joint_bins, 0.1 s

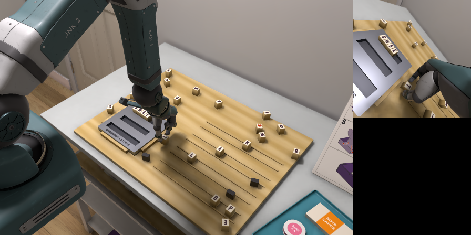R joints -7 57 119 -24 -4, 495 66 852, -16 -6 -98, 97 17 -17, 15, tips 16 25 124, 16 67 125, 6 43 73. Torso joints 791. Base. Camera -41 -484 1627, 54 50 -68, 67 -74 -1

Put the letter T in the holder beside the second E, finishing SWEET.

128 129 127 127 128 35 128 128 128 128 127 128 128 128 128 128 128 128 128
